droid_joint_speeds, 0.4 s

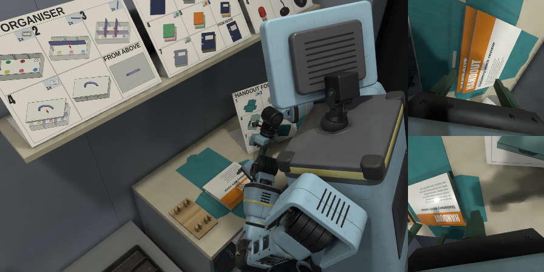R joints 72 64 -72 124 73 -68 70, 384 -230 56, 7 30 -95, -21 -93 -31, 0. L joints 45 2 -63 117 3 -101 142, 371 -74 65, 47 -24 -85, 84 -19 51, 85. Torso joints 455. Base. Camera -24 754 1063, 45 -63 -63, -84 -54 -6

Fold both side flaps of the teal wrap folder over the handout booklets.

[-0.05, -0.06, 0.00, -0.12, 0.01, 0.12, -0.09, 0.99, 0.11, -0.20, 0.21, -0.32, 0.27, -0.41, -0.10, 0.23, 0.000, 0.000, 0.000, 0.000]
